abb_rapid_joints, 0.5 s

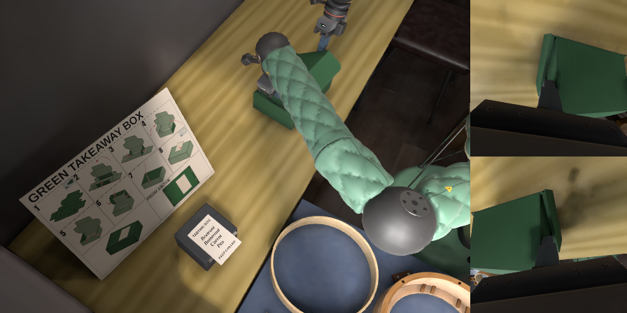R joints 96 34 -87 113 -85 79 -84, 691 24 130, 7 25 -97, -28 -93 -26, 0. L joints 112 52 -109 104 115 -77 31, 756 249 131, -7 -24 -97, -27 -93 25, 0. Torso joints 469. Camera 575 997 976, 21 -49 -84, -92 -39 0
T_ROB_R: MoveAbsJ [95.8,33.7,-86.7,112.8,-85.1,79.0,-83.8], vmax, fine, tool0;
T_ROB_R: g_MoveTo 0.0;
T_ROB_L: MoveAbsJ [112.4,52.4,-109.5,104.2,114.8,-77.3,30.6], vmax, fine, tool0;
T_ROB_L: g_MoveTo 0.0;
Set_torso [468.7];

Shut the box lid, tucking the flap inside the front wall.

T_ROB_R: MoveAbsJ [92.7,34.5,-83.0,107.1,-85.6,72.6,-90.6], vmax, fine, tool0;
T_ROB_R: g_MoveTo 0.1;
T_ROB_L: MoveAbsJ [112.3,52.4,-109.3,104.2,115.1,-77.2,30.6], vmax, fine, tool0;
